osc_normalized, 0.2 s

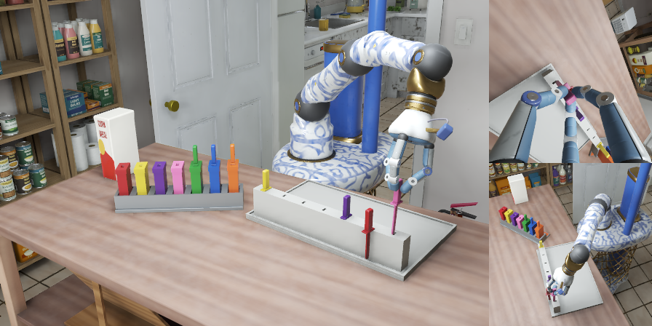R 540 463 1162, 45 -4 -89, 37 -90 22, 8, tips 0 -13 146, 9 5 146, -10 6 146. Base. Camera 1478 784 1611, -74 -55 -38, -59 81 -4

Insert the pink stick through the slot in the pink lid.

[0.010, -0.101, 0.219, 0.033, -0.034, 0.043, 1.00, 0.000, 0.000, 0.000, 0.000, 0.000, 0.000, 0.000, 0.000, 0.000, 0.000, 0.000, 0.000]
